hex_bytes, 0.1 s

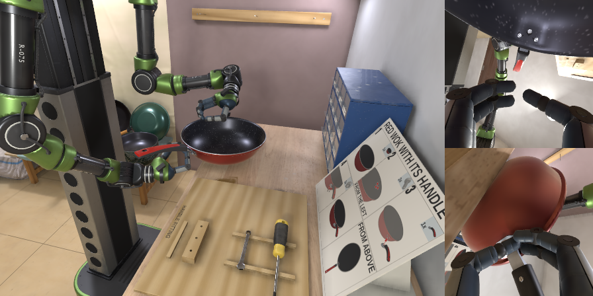R -115 498 871, 73 -40 56, -68 -54 50, 0, tips 0 -7 130, 12 1 128, -12 9 131. L -61 384 889, -69 37 -62, 71 15 -69, 10, tips 0 14 130, 12 -13 131, -12 -13 131. Base. Camera 1439, 1 49 87, 100 -2 0

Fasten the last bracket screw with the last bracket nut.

800800800800800800FFE800800800800800800800800800800800800800800800EAB80081480D8007F38098007EE80C800800800
